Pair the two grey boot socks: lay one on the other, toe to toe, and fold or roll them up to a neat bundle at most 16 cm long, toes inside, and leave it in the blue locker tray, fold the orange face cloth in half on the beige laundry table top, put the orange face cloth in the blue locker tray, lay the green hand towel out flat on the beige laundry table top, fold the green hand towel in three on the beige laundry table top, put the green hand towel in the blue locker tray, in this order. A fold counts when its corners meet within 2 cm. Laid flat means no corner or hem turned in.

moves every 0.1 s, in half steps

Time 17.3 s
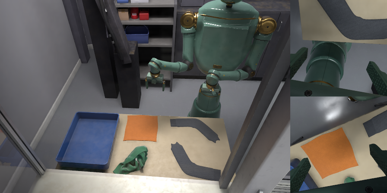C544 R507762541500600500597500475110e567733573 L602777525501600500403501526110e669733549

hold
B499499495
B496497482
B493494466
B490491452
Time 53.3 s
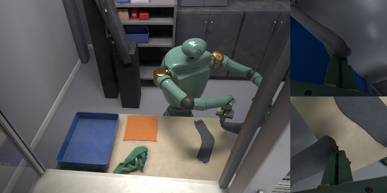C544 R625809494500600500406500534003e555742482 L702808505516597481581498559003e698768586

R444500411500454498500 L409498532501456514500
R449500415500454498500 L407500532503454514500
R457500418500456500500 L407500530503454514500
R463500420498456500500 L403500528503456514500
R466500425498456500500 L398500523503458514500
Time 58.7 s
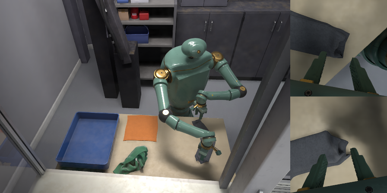C544 R583821435500600500446500416044e522760475 L590821523500600500460500592044e661769537

hold
B499502496
B498506487
R502498502 B498510478
B497513469
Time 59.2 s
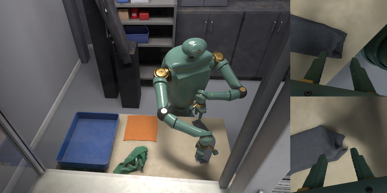C544 R578821437500600500442500418044e520760478 L589821524500600500465500594044e660769535

B496517460
B496521453
B495524446
B494526439
B494529432
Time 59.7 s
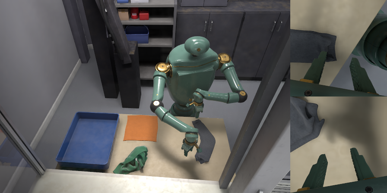C544 R556821444500600500427500432044e509760495 L585821528500600500484500599044e657769525

B494531428
B494533424
B493534423
B493536420
B493535421
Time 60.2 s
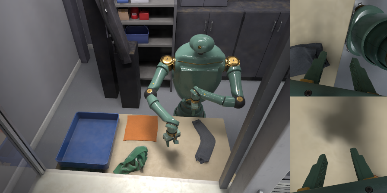C544 R529821463500600500410500456044e498760525 L581821535500600500514500599044e649769511

R500498500 B493534421
B494534421
B494533426
B494530431
B494529434
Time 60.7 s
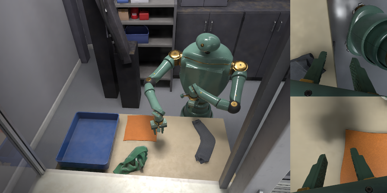C544 R509821488500600500401500483044e497760557 L579821542500600500541500591044e638769499

B494526440
B495523447
B496520454
B497516463
B497512472
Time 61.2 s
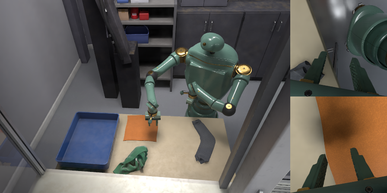C544 R500821506500600500400500501044e501760577 L579821546500600500557500582044e628769494

B498509480
B499505490
hold
hold
hold
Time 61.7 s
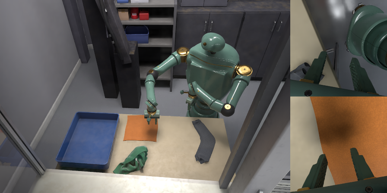C544 R499821509500600500400500504044e503760581 L579821547500600500559500581044e626769493

hold
R492488517 L504502454500498500500
R483480535 L506504410500496500500
R478476540 L507504394500494500500
R478476542 L507504394500494500500e566506476
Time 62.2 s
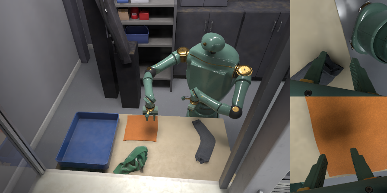C544 R495817516499600500400499504044e499758587 L580822529500600501556499583044e637769487

R478476542 L507504394498494500500e562508481
R478476542 L509504394498494500497
R478476540 L509504394
R480478540 L507504396498496502497
R478476540 L507504394498494502497
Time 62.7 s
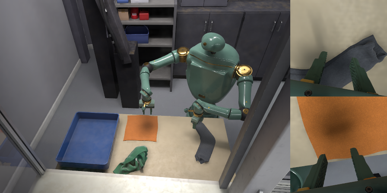C544 R490810527500600500400500504044e493755599 L582823499500600500553500585041e651770483

R478476540 L507504394498494500500
R478476540 L507504396498494500500
R478478542 L507502396498494500500
R478478540 L507502396498494502500
R480476540 L505502394498494502500
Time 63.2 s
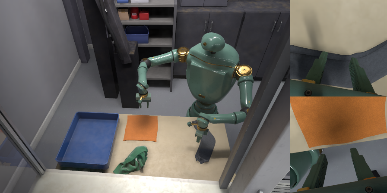C544 R484804538500600500400500504044e490752610 L584825470500600500548499588041e655769482

R480474540 L505504394498494500500
R478476540 L505504394498494500500
R478478540 L505504396498496502500
R481478538 L504502404498496502500
R488486523 L501500442
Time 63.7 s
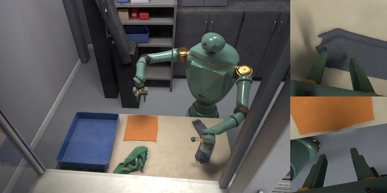C544 R478798549500600500400500504044e488749620 L586826442500600501544499590041e645766483

hold
R502498502
hold
hold
hold
R500500502
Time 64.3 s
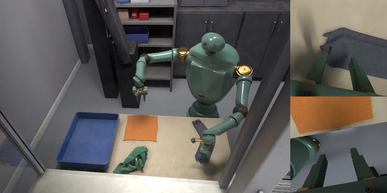C544 R478798549500600500400500504044e488748621 L585826442500600500544500590041e644765484

L500498502
hold
R500498502
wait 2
L500520504500504500500
L499542506500508500500
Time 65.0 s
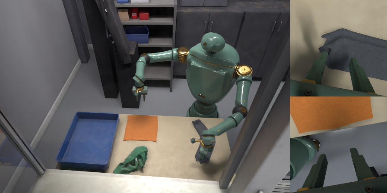C544 R478798550500600500400500504044e488748621 L585829442500600500546500589041e644766484

L499546506500508500500
L500536504500506500500
L500524504
L500516502498500500490
L502510502
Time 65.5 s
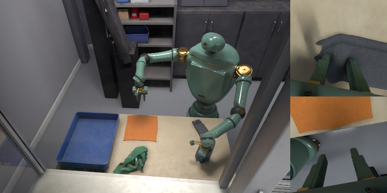C544 R478798550500600500400500504044e488748621 L585836443500600499549500587032e642770486

L504508504500500500490
L505508507502500500490
L505508507502500500490
L505508507500500500490
L505508507500500498495
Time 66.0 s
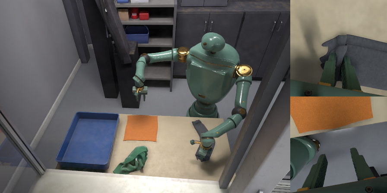C544 R478798550500600500400500504044e488748621 L585836444499600499549501587009e644771486

L507508507
L507506507
L507506507
L505506507
hold
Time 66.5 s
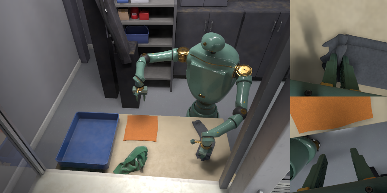C544 R478798550500600500400500504044e488748621 L586836445500600499549500587008e645771485

hold
hold
L506482525500490500500
L508460549502478500500
L511442561502470500500
L510434569500466500500
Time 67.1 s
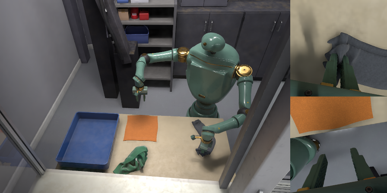C544 R478798549500600500400500504044e488748621 L587829454500600500536501593008e653770483

L510430573502466500500
L509430577504464498500
L511434579502462498500
L511440583502460498500
L512464589504456498500
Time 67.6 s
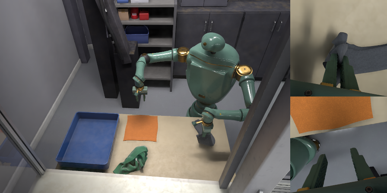C544 R478798550500600500400500504044e488748621 L590811474500600499502501600008e662760479

L512494591504456498500
L512520589502462500500
L511540585502470500500
L509552577502480500500
L508554565502488500500
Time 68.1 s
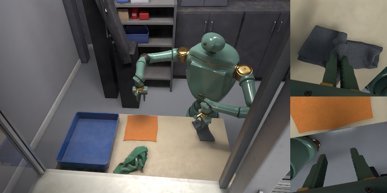C544 R478798550500600500400500504044e488748621 L592818498500600499471501596008e662762479

L508554551502492500500
L506552543
L505548537
L503546530e497538514
L502528518e497528512
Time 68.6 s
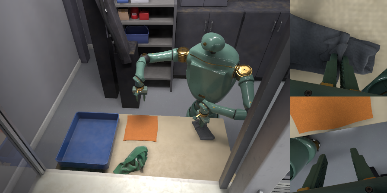C544 R478798550500600500400500504044e488748621 L594832509500600500467500595008e661771483

L501508506
hold
hold
hold
L502500500500500500526
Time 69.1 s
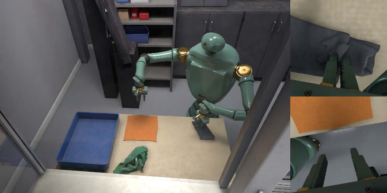C544 R478798550500600500400500504044e488748621 L594833510500600500468500595013e661773483

hold
hold
L500500500
L500498502
L497484508
L495470516500500500510
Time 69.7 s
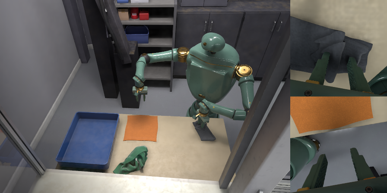C544 R478798549500600500400500504044e488748621 L594831511500600500467500595037e661772483

L495452516
L497442514
L499462508
hold
hold
hold
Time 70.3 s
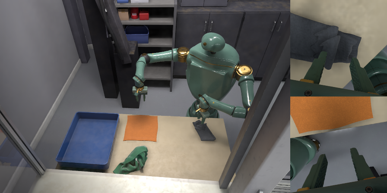C544 R478798549500600500400500504044e488748621 L593822513500600500467500595044e658765481

L500498502
hold
hold
L513502467504500500503
L524504432506500503506
L529504420508500503500
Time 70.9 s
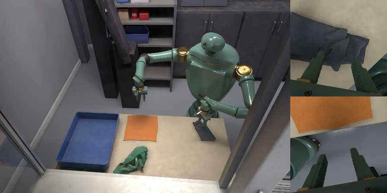C544 R478798550500600500400500504044e488748621 L595822506499600503467497595050e664765480

L529504420508500503503
L527504422506500503500
L529506422506500503503
L529506422506500503500
L526504428506500503500
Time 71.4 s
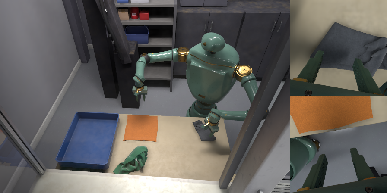C544 R478798550500600500400500504044e488748621 L603824484497599510468490594056e677765481

L516502455
L505500486
hold
hold
L500522504
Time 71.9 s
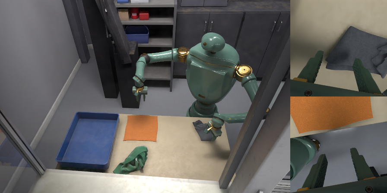C544 R478798550500600500400500504044e488748621 L605824478496599511468488594056e678765481

L497546506
L497550506
L500540504
L502528502
L500518502500500500489
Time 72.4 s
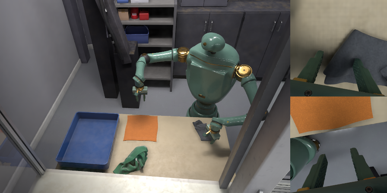C544 R478798550500600500400500504044e488748621 L605835479497599511468488594056e677770483

L497510506
L497506512500500500479
L497506512
L499506510500500500490
L499506514
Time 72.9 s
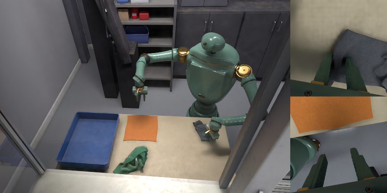C544 R478798550500600500400500504044e488748621 L604836481496599512468488594024e677771483

L499508512500498500490
L497508514500500500490
L497508512500500498492e496512504
L497508514500500498492
L499508514500500500495
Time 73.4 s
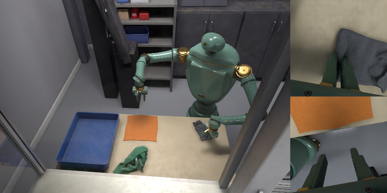C544 R478798550500600500400500504044e488748621 L602835484496599512468488594009e676772484

L501508510
hold
L502508504
hold
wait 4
L499480512500500498500
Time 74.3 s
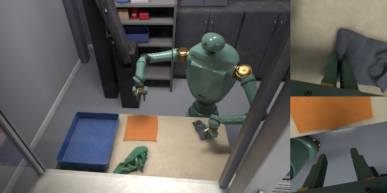C544 R478798550500600500400500504044e488748621 L602835485496599511467488594007e676772484

L496452524498500498500
L491436531494500497500
L489432539490500497500
L484432551488500495500
L479440560485500493500
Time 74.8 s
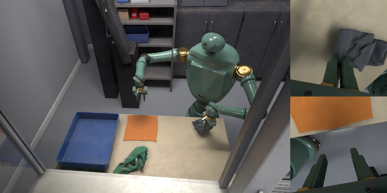C544 R478798550500600500400500504044e488748621 L599818496499600503467497594007e672764480

L476456570479500490500
L476478572475500490500
L476506572473500490500
L475528574475500490500
L478540566479500492500e399508527
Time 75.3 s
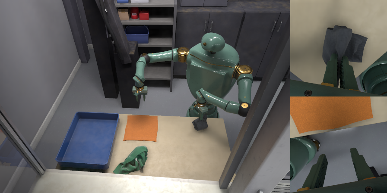C544 R478798550500600500400500504044e488748621 L592818515508597479468522592007e646756480

L483544553480500494500e417520531
L486546541484500495500
L489544531488500495500
L494526518492500497500
hold
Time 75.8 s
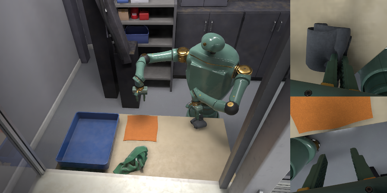C544 R478798550500600500400500504044e488748621 L589828523512594467469535589007e629760488

hold
L502500500
hold
hold
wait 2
L500500500500500500533
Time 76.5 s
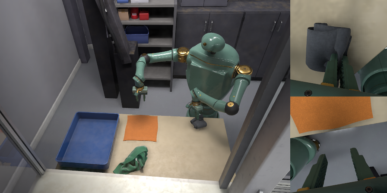C544 R478798550500600500400500504044e488749621 L589828523511594468469534589007e630761488

hold
hold
hold
L500494502
L497480510
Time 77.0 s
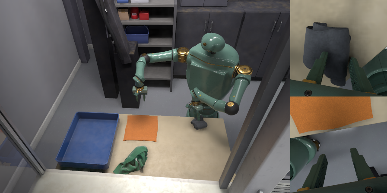C544 R478798550500600500400500504044e488749621 L589827524511594468469534589040e629760488

L497464516500500500504
L497444516
L497438512e486448501
L499462508
hold
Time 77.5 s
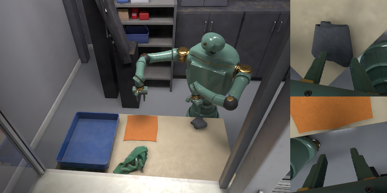C544 R478798550500600500400500504044e488748621 L588815527511594468469534589044e625750488

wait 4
L500498500
hold
hold
L502498498
hold
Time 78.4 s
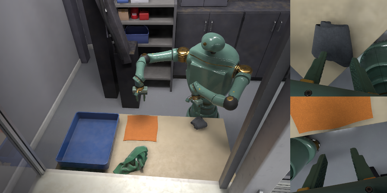C544 R478798550500600500400500504044e488748621 L588815527511594468469534589044e625749488

hold
hold
B501498502
B503493510
B507487521
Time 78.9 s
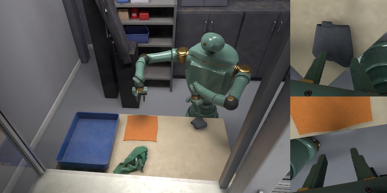C544 R477798547500600500400500502044e486748619 L588815526512594468467534588044e626749489

B510480531
B513474541
B517469549
B520464558
B522459565
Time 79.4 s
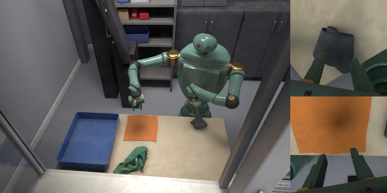C544 R471798521500600500401500483044e469748597 L584815521518594471452534581044e628749491

B524456569
B526454574
L500500500 B527452577
B527451578
B528451578
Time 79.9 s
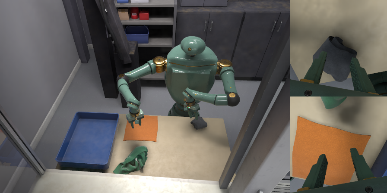C544 R472798481500600500410500456044e448748553 L580815513526594477431534563044e631749497

B527453575
B525454573
B524456570
B522460563
B519465555
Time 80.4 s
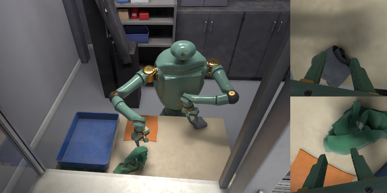C544 R482798445500600500425500434044e441748508 L578815505531594485416534543044e632749503

B516470547
R502498502 B512476537
B509482528
B506489518
B503495508
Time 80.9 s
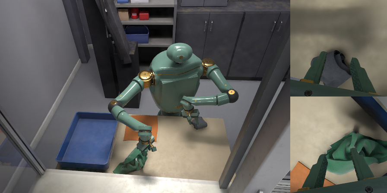C544 R490798431500600500433500426044e442748485 L578815501532594488412534533044e631749505

hold
hold
hold
hold
hold
hold
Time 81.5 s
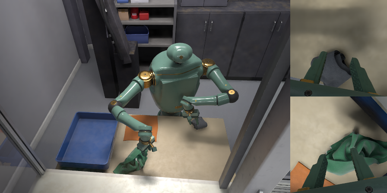C544 R490798431500600500433500426044e442748485 L578815501532594488412534533044e631749505

R534506529500504500506 L528484502502500502500
R565512556500508500511 L558472505501500506500
R578512567500510500500 L570470506501500508500
R580510567500512500506 L568476506503500506500e580498545
R576510567500510500500 L566484504503500506500e578508553
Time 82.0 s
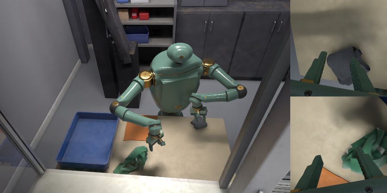C544 R506801444500600500428499431061e444749483 L592809502527596490410529534044e648747513

R576510567502510500506 L568490504501500506500e577510559
R578508567502510500500 L568494504501500506500e569510560
R579506565500510500505 L568496504503500506500e564512566
R577506565500510500500 L566496506503500506500e556512569
R577504565502510498506 L566496506501500506500
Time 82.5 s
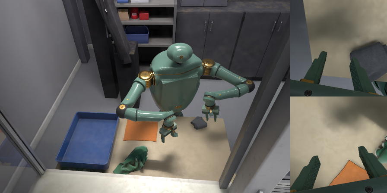C544 R527803462499600499421499439072e457749476 L610808503520598492409521535044e667750531

R576506567502510498500 L568498506501500506500
R576506567500510500505 L568498504503500506500
R579506565500510500500 L566496504503500506500
R577506565500510500506 L566496504501498506500
R576506567500510500500 L568496504501498506500
